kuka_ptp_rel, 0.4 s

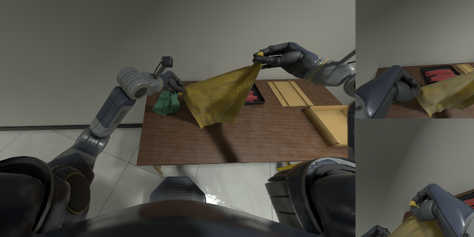R joints 87 65 -57 109 104 -53 48, 479 -263 453, 30 90 -32, 96 -28 11, 0, tips 15 44 122, 21 55 125, 4 54 125, -13 50 122, -27 52 109. L joints 27 50 -56 114 36 -79 77, 490 -19 308, 7 -69 -72, -100 -10 0, 0, tips 14 -41 125, 22 -51 126, 3 -48 126, -13 -47 122, -28 -49 109. Torso joints 646. Base. Head 0 57. Camera 103 -1 674, 54 0 -84, 0 -100 0

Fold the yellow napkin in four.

R: PTP_REL {A1 -1.61, A2 -1.55, A3 1.20, A4 -7.37, A5 6.06, A6 -7.20, A7 -9.72}
L: PTP_REL {A1 -3.97, A2 9.36, A3 3.16, A4 -1.84, A5 5.06, A6 -8.60, A7 0.01}
